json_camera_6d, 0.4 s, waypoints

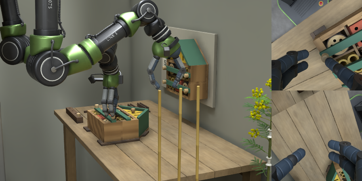R 97 -22 1443, 1 98 22, -100 2 -5, 40, tips 0 -29 145, 12 28 146, -12 28 147. L -88 74 1637, -1 99 14, 26 -13 96, 29, tips 0 24 146, 12 -22 147, -12 -22 147. Base. Camera 555, -1 -98 -22
{"right": {"position": [0.097, -0.022, 1.443], "rotation": [0.048, 0.219, -0.975, -0.999, 0.018, -0.045], "gripper": 0.040, "thumb": [0.000, -0.029, 0.145], "index": [0.012, 0.028, 0.146], "middle": [-0.012, 0.028, 0.147]}, "left": {"position": [-0.088, 0.074, 1.637], "rotation": [-0.966, -0.045, 0.253, 0.256, -0.130, 0.958], "gripper": 0.029, "thumb": [0.000, 0.024, 0.146], "index": [0.012, -0.022, 0.147], "middle": [-0.012, -0.022, 0.147]}, "base": [0.000, 0.000, 0.000]}

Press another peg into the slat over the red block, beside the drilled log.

{"right": {"position": [0.098, -0.022, 1.443], "rotation": [0.048, 0.214, -0.976, -0.999, 0.022, -0.044], "gripper": 0.040, "thumb": [0.000, -0.029, 0.145], "index": [0.012, 0.028, 0.146], "middle": [-0.012, 0.028, 0.147]}, "left": {"position": [-0.090, 0.087, 1.633], "rotation": [-0.967, -0.056, 0.250, 0.255, -0.126, 0.959], "gripper": 0.029, "thumb": [0.000, 0.024, 0.146], "index": [0.012, -0.022, 0.146], "middle": [-0.012, -0.023, 0.147]}, "base": [0.000, 0.000, 0.000]}
